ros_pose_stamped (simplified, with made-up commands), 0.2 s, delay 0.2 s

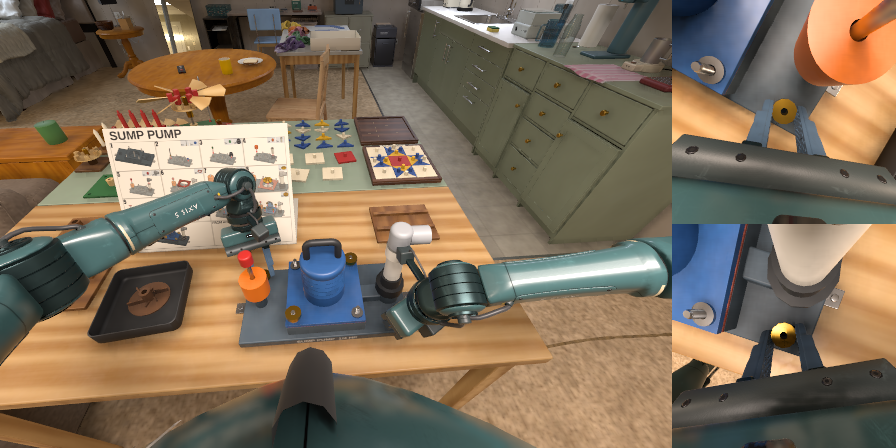R 358 -144 38, 30 17 -94, 50 -86 0, 28. L 488 130 38, -33 -12 -94, -32 95 -1, 27. Base. Camera 111 -6 547, 71 -6 -70, -8 -100 0
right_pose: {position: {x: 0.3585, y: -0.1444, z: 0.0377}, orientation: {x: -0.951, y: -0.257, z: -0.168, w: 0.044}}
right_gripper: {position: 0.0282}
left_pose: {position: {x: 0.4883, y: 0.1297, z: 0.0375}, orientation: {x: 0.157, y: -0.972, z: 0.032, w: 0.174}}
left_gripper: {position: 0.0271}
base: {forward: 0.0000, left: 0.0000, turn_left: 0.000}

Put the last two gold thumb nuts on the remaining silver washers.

right_pose: {position: {x: 0.3586, y: -0.1446, z: 0.0427}, orientation: {x: -0.944, y: -0.282, z: -0.167, w: 0.048}}
right_gripper: {position: 0.0201}
left_pose: {position: {x: 0.4892, y: 0.1299, z: 0.0435}, orientation: {x: 0.191, y: -0.966, z: 0.038, w: 0.172}}
left_gripper: {position: 0.0179}
base: {forward: 0.0000, left: 0.0001, turn_left: 0.000}
